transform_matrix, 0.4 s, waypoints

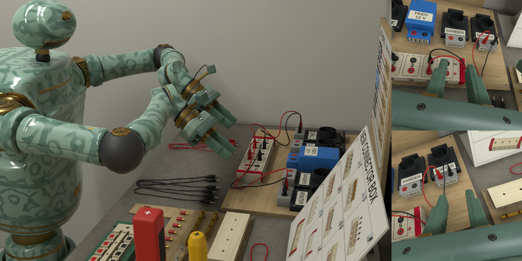R 607 -96 146, 78 -24 -57, -29 -96 1, 28. L 604 62 171, 78 -25 -58, -30 -95 1, 28. Base. Camera 653 -1241 625, -11 93 -34, 99 10 -3
right matrix: 0.549 -0.287 0.785 0.607 -0.158 -0.958 -0.240 -0.096 0.821 0.007 -0.571 0.146; gripper: 0.028
left matrix: 0.554 -0.301 0.776 0.604 -0.170 -0.954 -0.248 0.062 0.815 0.006 -0.579 0.171; gripper: 0.028
base: 0.000 0.000 0.000

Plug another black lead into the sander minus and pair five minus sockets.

right matrix: 0.549 -0.289 0.784 0.538 -0.159 -0.957 -0.241 -0.103 0.821 0.008 -0.571 0.086
left matrix: 0.554 -0.301 0.777 0.586 -0.171 -0.954 -0.247 0.031 0.815 0.004 -0.580 0.172
